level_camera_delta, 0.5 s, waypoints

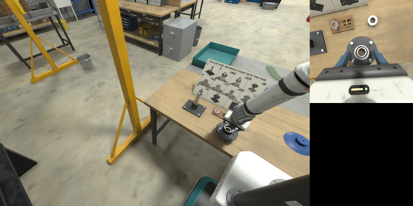R 447 671 405, 27 92 27, 71 0 -70, 73. Base. Camera 793, -1 75 66, 100 1 0

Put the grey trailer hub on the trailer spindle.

R501542500 B500500500
